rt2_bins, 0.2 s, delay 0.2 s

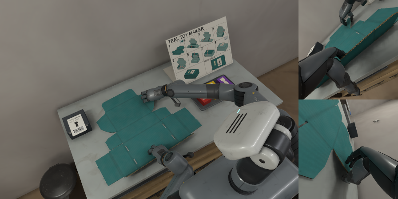R 727 -126 22, 59 4 -81, 23 95 21, 34, tips 16 20 124, 26 72 125, 6 69 125, -15 69 121. L 377 21 17, 1 6 -100, -100 1 -1, 96, tips 17 13 122, 29 -107 123, 6 -107 124, -18 -107 121. Base. Camera -2 252 1074, 54 -28 -79, -54 -84 -7

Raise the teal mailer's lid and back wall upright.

0 127 131 132 128 128 128 172 128 128 128 128 128 128 128 126 128 129 125 128 128 128 128 128 128 128 0 128 128 128 128 128 128 128 128 128 128 128 128 128 128 128
